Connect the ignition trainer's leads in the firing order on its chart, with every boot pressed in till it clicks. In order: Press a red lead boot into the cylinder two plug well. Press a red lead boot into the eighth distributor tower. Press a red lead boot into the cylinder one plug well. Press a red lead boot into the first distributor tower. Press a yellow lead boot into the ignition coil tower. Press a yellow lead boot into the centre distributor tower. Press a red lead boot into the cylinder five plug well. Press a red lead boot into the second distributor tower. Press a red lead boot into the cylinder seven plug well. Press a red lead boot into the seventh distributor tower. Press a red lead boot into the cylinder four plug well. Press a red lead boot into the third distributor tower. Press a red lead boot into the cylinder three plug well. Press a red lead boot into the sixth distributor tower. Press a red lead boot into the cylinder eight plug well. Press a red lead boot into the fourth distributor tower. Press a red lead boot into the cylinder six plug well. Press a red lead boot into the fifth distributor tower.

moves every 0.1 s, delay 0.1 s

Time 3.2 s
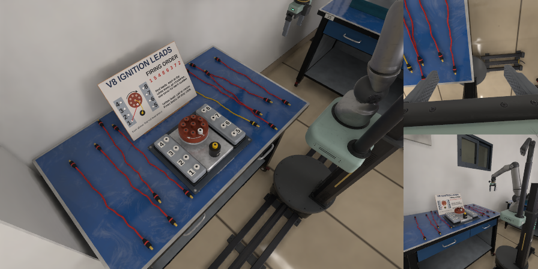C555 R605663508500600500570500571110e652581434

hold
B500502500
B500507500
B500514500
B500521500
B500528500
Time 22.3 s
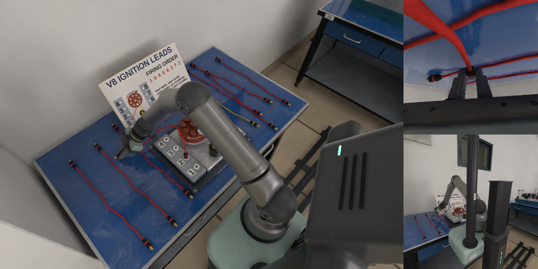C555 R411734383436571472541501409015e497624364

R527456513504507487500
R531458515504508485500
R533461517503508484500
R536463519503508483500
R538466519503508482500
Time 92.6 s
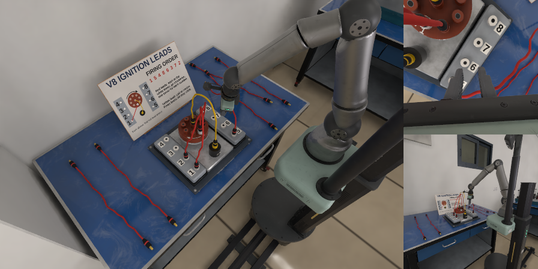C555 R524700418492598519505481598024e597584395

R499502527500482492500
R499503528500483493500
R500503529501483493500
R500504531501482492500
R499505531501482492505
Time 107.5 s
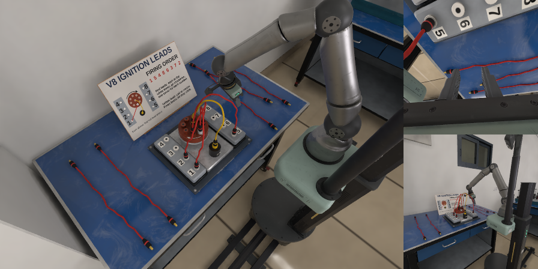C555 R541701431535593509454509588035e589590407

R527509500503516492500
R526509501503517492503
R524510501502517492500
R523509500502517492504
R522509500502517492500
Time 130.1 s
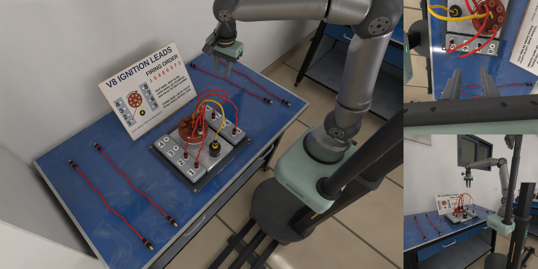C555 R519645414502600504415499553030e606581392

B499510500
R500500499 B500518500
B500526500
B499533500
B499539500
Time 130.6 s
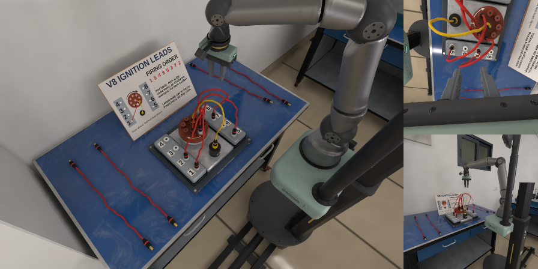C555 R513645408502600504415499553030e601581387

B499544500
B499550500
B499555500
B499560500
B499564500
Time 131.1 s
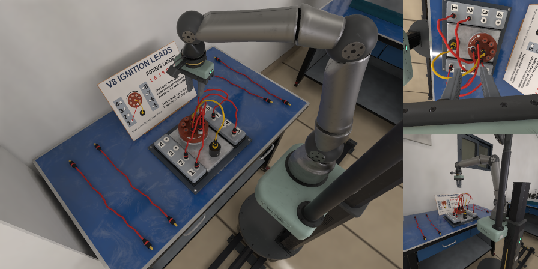C555 R494645389502600504415499553030e584581369

B498566501
B498568501
B499570500
B499571500
B499571500
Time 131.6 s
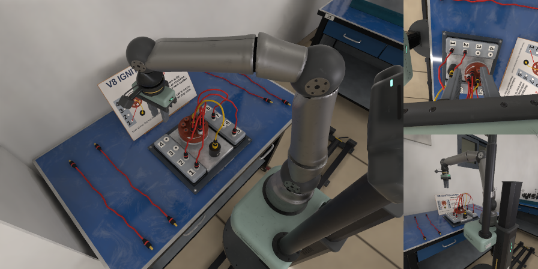C555 R468645362502600504415499553030e558581342

B499570500
B498568500
B498566500
B499563500
B499559500
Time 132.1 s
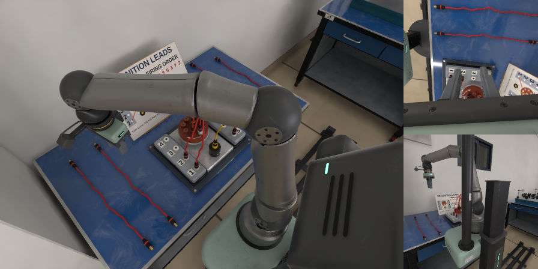C555 R441645335502600504415499553030e531581315

B499554500
B499549500
B499544500
B500538501
B500531501
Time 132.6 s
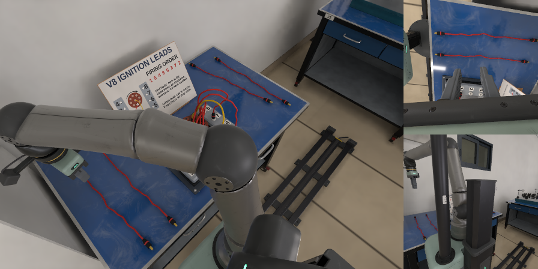C555 R422645315502600504415499553030e510581295

B499524500
B499517500
B500509500
hold
hold
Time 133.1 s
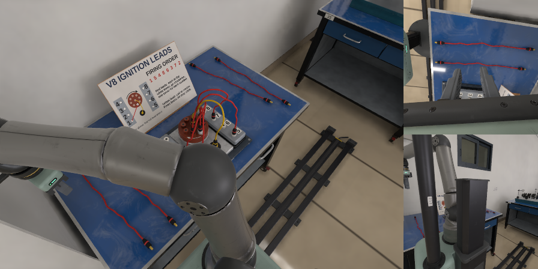C555 R414645308502600504415499553030e502581286

hold
hold
hold
R503504499502504498500
R505509498503509497500
R507513497504513495500
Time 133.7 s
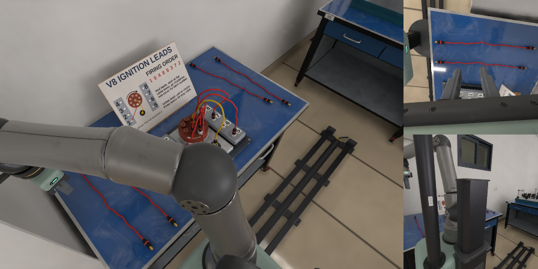C555 R415646308503600506416500555030e502581286

R509515497506515494500
R509516496506516493500
R510517496505516493500
R511518497504516492500
R511519496504517492500
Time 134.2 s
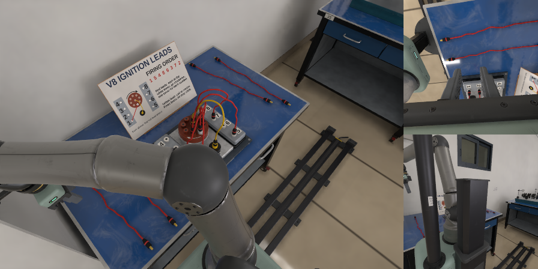C555 R420654307517598512435502576030e499582286

R511520496504516492500
R511521496504516492500
R512522495503516492500
R512523496503516491500
R512524496502516491500
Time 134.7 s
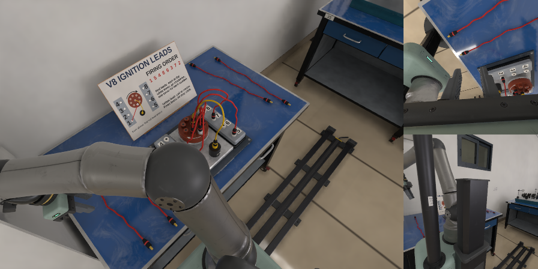C555 R426666304535593511462504592030e492584289

R512525495502516491500
R512525495501516491500
R512527495501516491504
R513528495501516491500
R513529495501516492506
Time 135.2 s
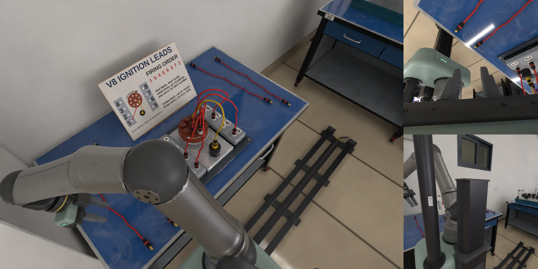C555 R433680302553585501492504600034e482589293

R512529495500516492500
R512530495499517491506
R512530495499517491500
R512530495499516492505
R511530495498516492500
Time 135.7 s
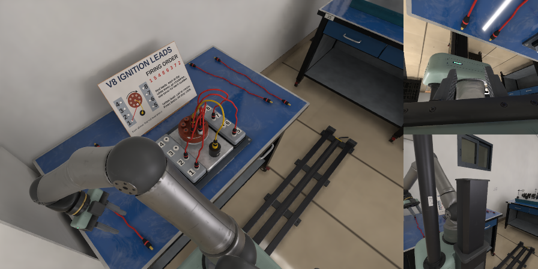C555 R440696299564575482524503597046e473596299

R511531495497517492505
R511533495497517493500
R511534495497516493500
R510536495497515493500
R509536496497514494500
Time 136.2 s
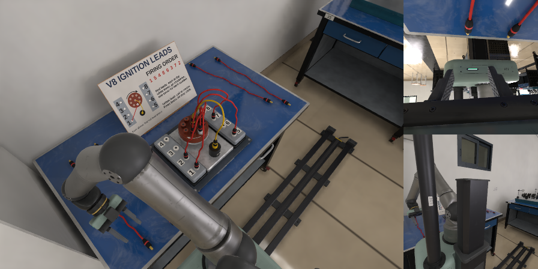C555 R446714296565564459553501585056e464606308

R507530497498510497500
R504523499499505499500
R501512500499502499500
R500504500
hold
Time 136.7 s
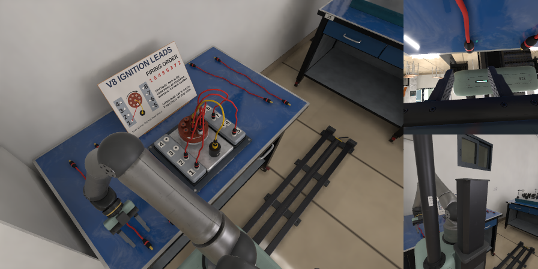C555 R449728295562557446566500575056e458616315

hold
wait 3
R501500501
hold
hold
hold
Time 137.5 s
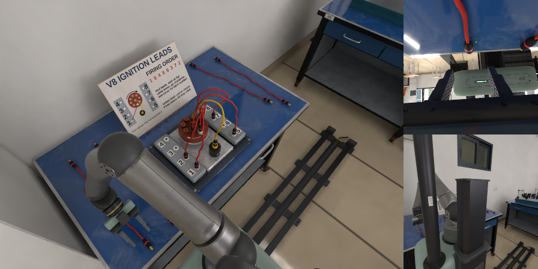C555 R450728295562557446566500575056e458616315

R505508495500500500470
R509517491
R508523492
R506524495
R504520497
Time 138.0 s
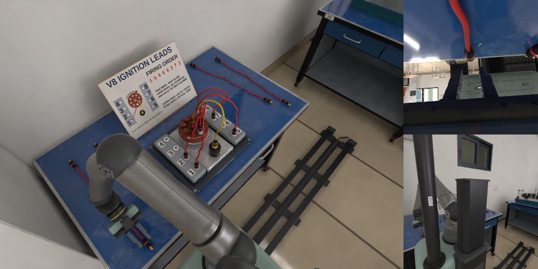C555 R452734292562557446566500575026e456619316

R501513499
R500506500
R500502500
hold
R500500500500500500474
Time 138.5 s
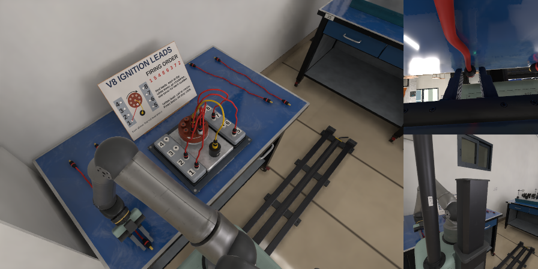C555 R453740291562557446566500575026e453624317

hold
hold
hold
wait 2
R499486503501502501500
R497472506503503503500
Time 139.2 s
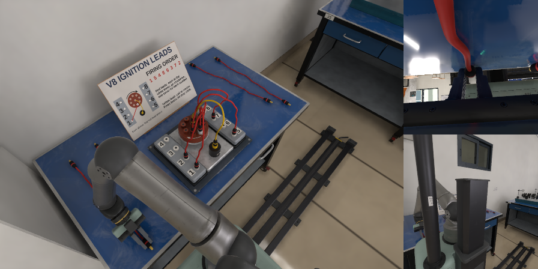C555 R453740291562557446566500575015e453624317

R496465513507506507500
R494465519510508509500
R493467522511510509500
R492472523512510509500
R493475524512510509500
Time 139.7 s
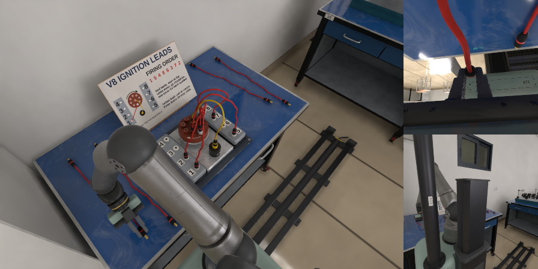C555 R451723299547572449575499566015e468604312

R493477525513510509500
R494479526513510508500
R494480527513509507500
R496482530514509507500
R497483532515510507500
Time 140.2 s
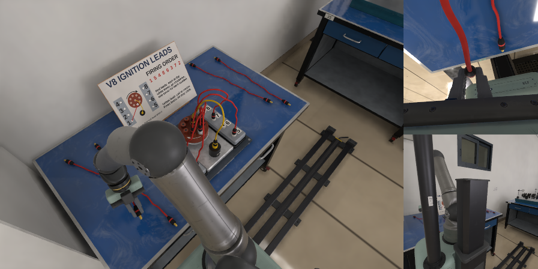C555 R447711313525589461586497551015e484591304

R500486533515510506500
R502488534515509506500
R506491535515509505500
R509494536516509505500
R511497537516509504500
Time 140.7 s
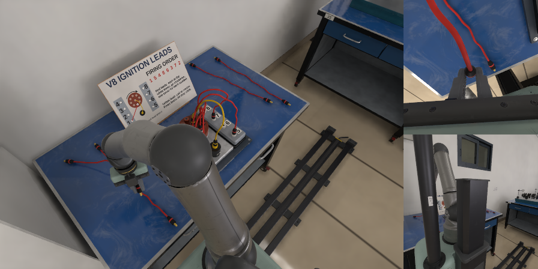C555 R448703332510598485594496533015e494585298

R513499537516510504500
R514501539516510503500
R513502541516510503500
R512503543516510503500
R511504545516509502500
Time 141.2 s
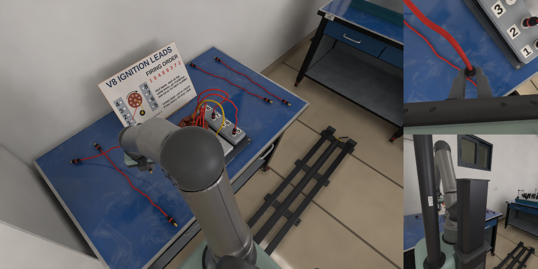C555 R455703353502599513599496514015e498584296

R509504547516510502500
R508506549516510502500
R508508549516510501500
R507510549516510500500
R506515546515510500500
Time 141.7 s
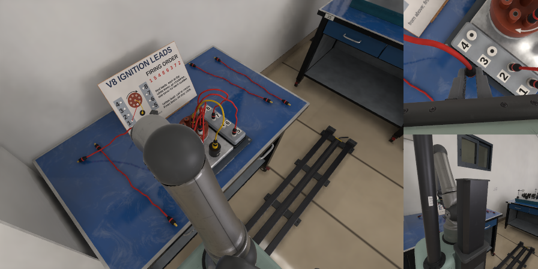C555 R460706379504591541600498494015e489588300

R505519540513509500500
R503521527509505500500
R501519514505502499500
R500512505
R500504501501501500500
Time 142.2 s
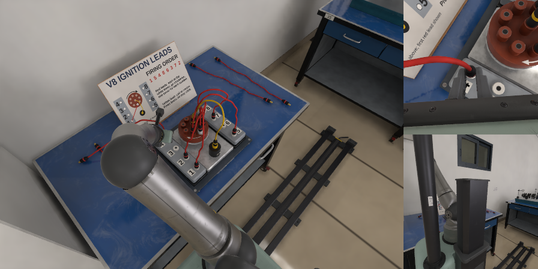C555 R462716396511582556598500482015e467601303

hold
hold
R500501500
hold
hold
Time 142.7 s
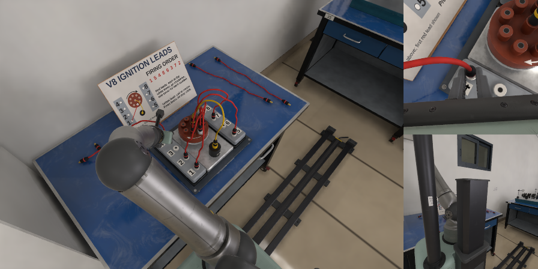C555 R462717397511581557598500481015e465602303

R500503501
R501506501
R500509501
R500509500
R500510500
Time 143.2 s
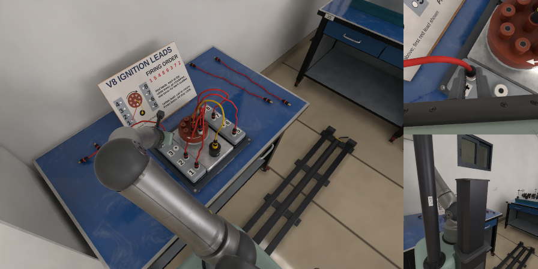C555 R462719397511581557598500481015e464604303

R500510500
R500511500
R500512500
R500511500
R500508500
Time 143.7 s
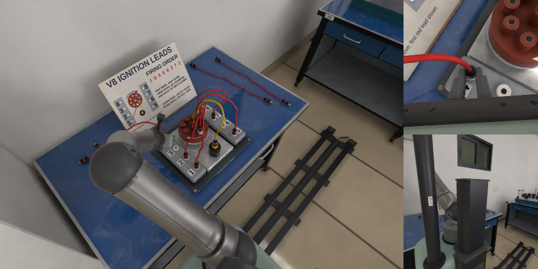C555 R462723397511581558598500481015e460607304

R500504500
R500500500
R500499500
hold
hold
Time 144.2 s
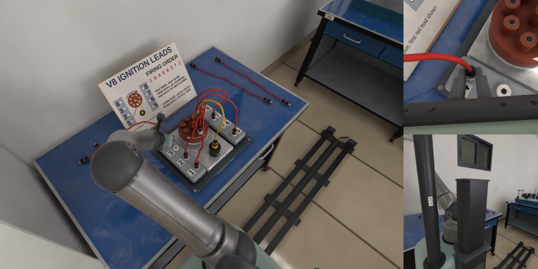C555 R462723397511581557598500481015e461607304

hold
hold
hold
hold
hold
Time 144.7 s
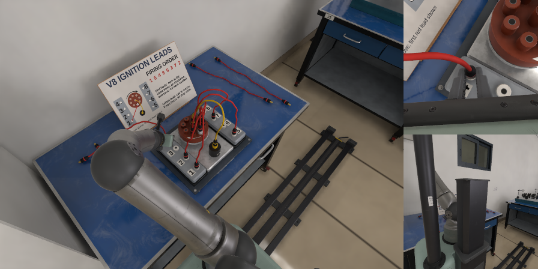C555 R462723397511581557598500481015e461607304

hold
hold
hold
hold
hold
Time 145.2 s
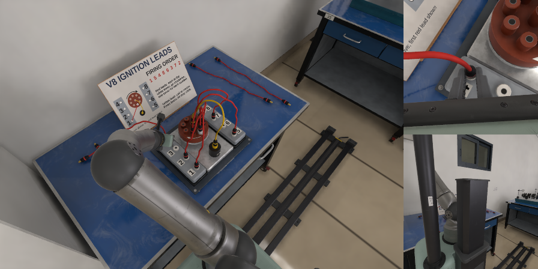C555 R462723397511581557598500481015e461607304

hold
R500499500500500500515
R500499500500500500509
hold
R500500499
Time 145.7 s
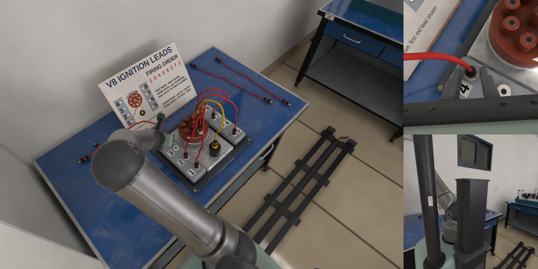C555 R462722397511581557598500481030e461606304

R499495496
R497483488
R492475482497502501500
R481473481493505502500
R473476485489508503500
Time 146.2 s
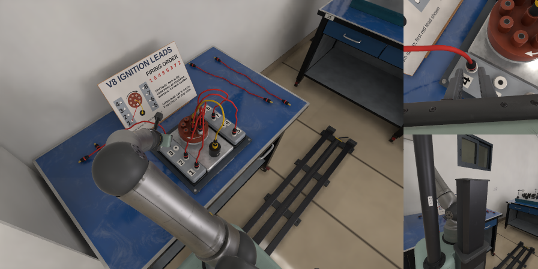C555 R460716392511582555598501480024e466601300

R468482489486509504500
R466489494485510506500
R464493496484510507500
R464495496484509507500
R464497497485509508500
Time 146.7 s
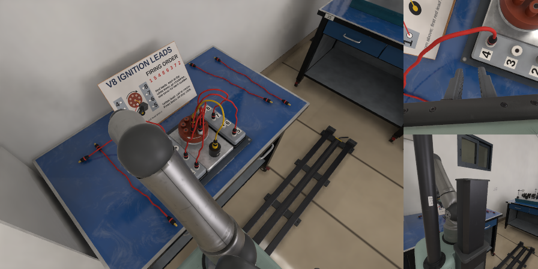C555 R443707387511594532593502463024e476597308

R463499497485510508500
R462500497486510509500
R461502497486509509500
R461505497486509510500
R460507498487509510507
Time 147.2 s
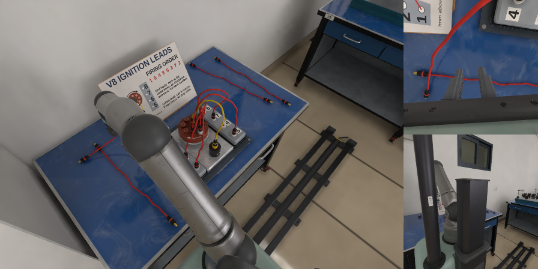C555 R423706385499600504584503446024e473605320

R460507498487510510500
R459509496487510511512
R459510496488510511500
R459511496488510512509
R460512497488510512500
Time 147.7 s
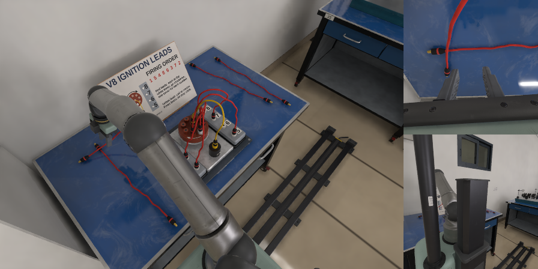C555 R401710383479596481572503431039e468619331

R461513497489510512508
R460514495489510512500
R462516496490510512500
R465519497491509512500
R472521498493508511500
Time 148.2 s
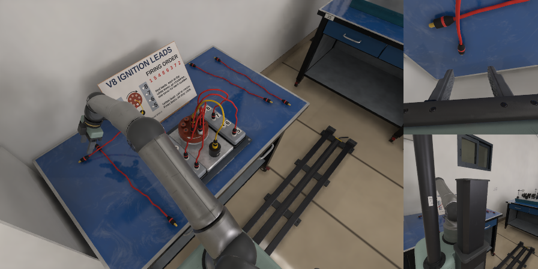C555 R379718381454583468558500418056e465634340

R483522500495506507500
R492518500498504504500
hold
R500502500
R501501501500500500500
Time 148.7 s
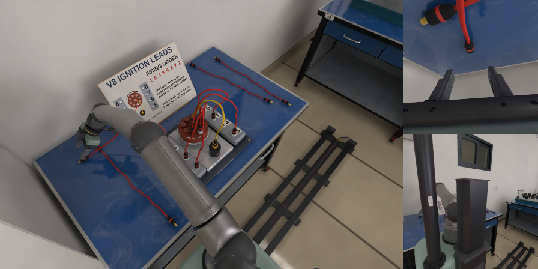C555 R370727380442574467550500413056e464643344

hold
R500500500
R498504498500500500470
R495514496500500499500
R493522496
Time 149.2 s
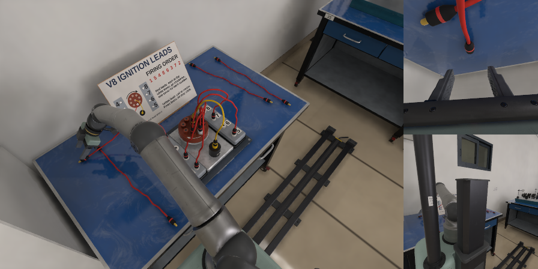C555 R370727380442574467550500413050e464644344

R495526497501500499500
R499524499
R501518500
R501510501
hold
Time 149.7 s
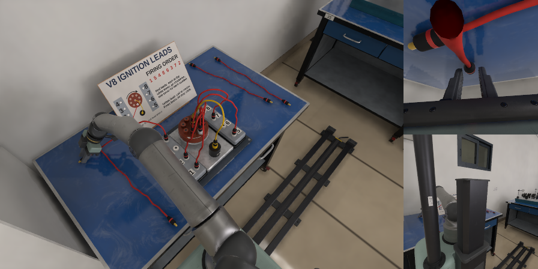C555 R368739379443576467550500413026e461652345

hold
R500500500500500500474
hold
hold
hold
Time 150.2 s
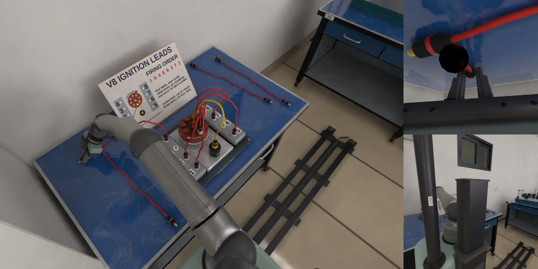C555 R369740379443576467550500413016e461653345

hold
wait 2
R503486503501501499500
R508472506501503498500
R517465512502507496500
R525465519502511493500
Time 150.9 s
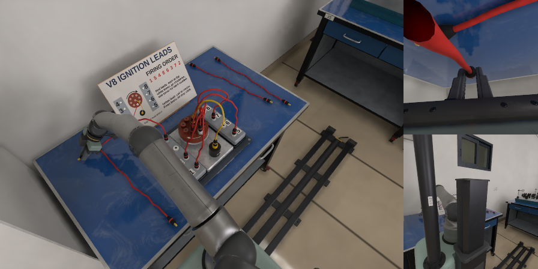C555 R370734380444577469548500412016e462647344

R532465523503513492500
R535469524503513491500
R537472525502514490500
R537474526502514490500
R539475526502514490500
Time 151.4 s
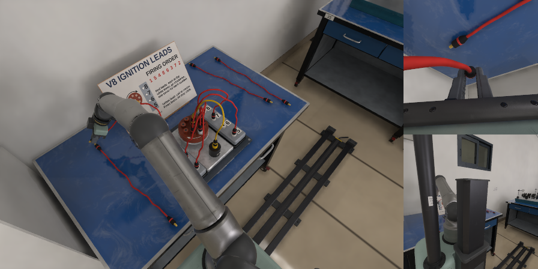C555 R387717393450586486526499403016e469627338

R540477526501514489500
R540478526500514489500
R541479526500514489500
R543481525499514488500
R543482523499514488500
